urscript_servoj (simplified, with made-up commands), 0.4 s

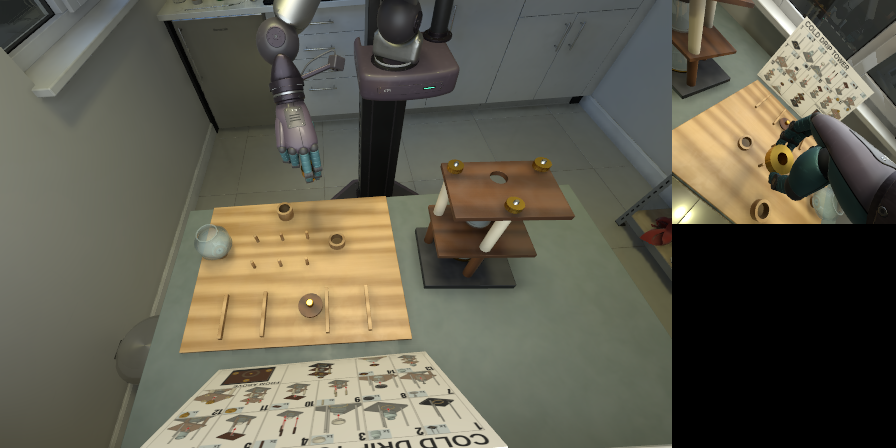R joints 35 25 -8 104 56 40 -94, 483 -248 207, 1 -1 -100, 98 18 0, 34, tips 15 21 124, 24 70 125, 6 69 125, -10 43 56, -22 42 51. Torso joints 762. Base. Camera 957 -191 662, -58 -2 -82, 5 100 -5
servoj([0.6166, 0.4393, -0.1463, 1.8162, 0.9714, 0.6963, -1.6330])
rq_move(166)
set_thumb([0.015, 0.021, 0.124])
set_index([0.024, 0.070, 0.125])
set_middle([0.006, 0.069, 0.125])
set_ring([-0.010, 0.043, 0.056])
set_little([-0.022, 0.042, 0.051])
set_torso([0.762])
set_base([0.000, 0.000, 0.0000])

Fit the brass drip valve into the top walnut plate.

servoj([0.4352, 0.3171, -0.1007, 1.7989, 0.8102, 0.7601, -1.4411])
rq_move(205)
set_thumb([0.016, 0.038, 0.121])
set_index([0.023, 0.063, 0.123])
set_middle([0.006, 0.061, 0.123])
set_ring([-0.010, 0.044, 0.055])
set_little([-0.021, 0.042, 0.051])
set_base([0.000, 0.000, -0.0001])
